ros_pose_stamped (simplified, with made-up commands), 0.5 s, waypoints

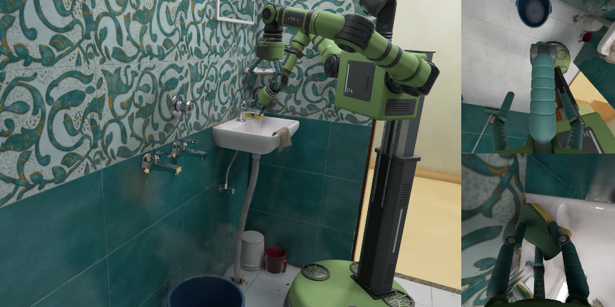R 253 -632 933, 28 -59 -76, -93 2 -36, 45. L 477 -10 1140, 0 0 -100, 0 -100 0, 102. Camera 1016 1140 1290, -32 -90 -30, -94 33 4
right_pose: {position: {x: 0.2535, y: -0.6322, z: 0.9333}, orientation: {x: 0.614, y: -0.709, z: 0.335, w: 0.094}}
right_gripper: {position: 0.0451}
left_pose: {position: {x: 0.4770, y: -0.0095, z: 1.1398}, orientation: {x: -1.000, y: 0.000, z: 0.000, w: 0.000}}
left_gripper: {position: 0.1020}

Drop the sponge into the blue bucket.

right_pose: {position: {x: 0.2196, y: -0.5430, z: 0.9693}, orientation: {x: 0.539, y: -0.797, z: 0.244, w: 0.125}}
right_gripper: {position: 0.0439}
left_pose: {position: {x: 0.4770, y: -0.0091, z: 1.1399}, orientation: {x: -1.000, y: 0.000, z: 0.000, w: 0.000}}
